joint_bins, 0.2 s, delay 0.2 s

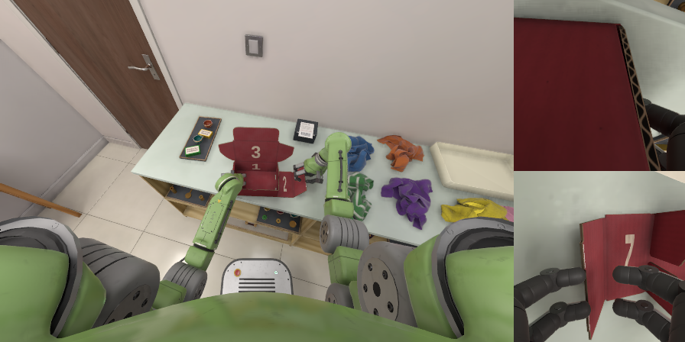R joints 11 -15 73 41 62 -127 -51, 504 -210 68, 2 29 -96, 4 96 29, 24, tips 18 -20 130, 18 20 130, -18 21 131, -18 -17 128. L joints -18 -25 40 84 7 -76 -48, 532 110 20, 60 4 -80, -1 100 4, 4, tips 18 13 130, 18 -7 130, -18 -8 130, -18 13 130. Torso joints 727. Base. Head 0 57. Camera 101 0 760, 54 0 -84, 0 -100 0

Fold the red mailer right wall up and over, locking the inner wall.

126 129 126 126 133 132 128 36 128 127 128 128 128 128 128 128 128 128 128 128 128 128 128 128 128 128 128 0 128 128 128 128 128 128 128 128 128 128 128 128 128 128 128 128 128 128
